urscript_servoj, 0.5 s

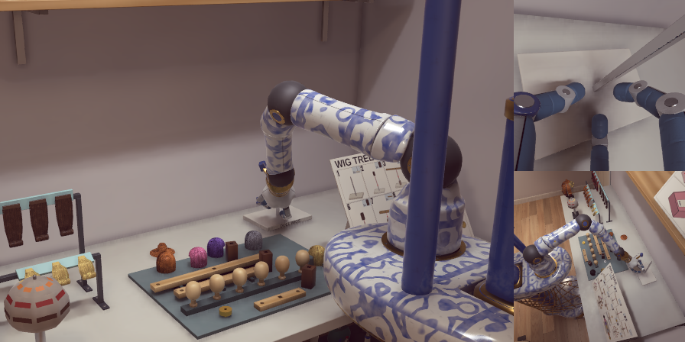R joints -19 74 -35 83 34 -10 108, 729 -152 57, 62 -45 -64, -58 -81 1, 34, tips 0 -25 147, 21 12 146, -21 13 146. Torso joints 589. Base. Camera -736 963 747, 78 -55 -30, -58 -82 1
servoj([-0.3243, 1.2987, -0.6038, 1.4531, 0.6018, -0.1694, 1.8859])
rq_move(195)
set_thumb([0.000, -0.025, 0.147])
set_index([0.021, 0.012, 0.146])
set_middle([-0.021, 0.013, 0.146])
set_torso([0.589])
set_base([0.000, 0.000, 0.0000])

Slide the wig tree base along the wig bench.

servoj([-0.2515, 1.3858, -0.6360, 1.2684, 0.6181, -0.0817, 1.8714])
rq_move(194)
set_index([0.022, 0.013, 0.146])
